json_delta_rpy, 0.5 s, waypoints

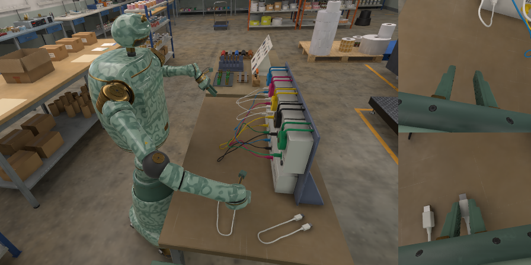R 532 -297 885, 3 66 -75, 100 -4 0, 15. L 362 402 1016, 66 1 -75, 1 -100 0, 32. Base. Camera 522 -939 1674, -17 79 -58, 98 17 -5

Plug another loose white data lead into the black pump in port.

{"right": {"position": {"x": 3.4, "y": -0.4, "z": 106.4}, "rotation": {"roll": 0.5, "pitch": -0.3, "yaw": -8.2}, "grip": 0.00}, "left": {"position": {"x": -0.1, "y": 0.0, "z": 0.1}, "rotation": {"roll": -0.4, "pitch": 0.1, "yaw": -0.6}}, "base": {"forward": 0.0, "left": 0.2, "turn_left": 0.0}}
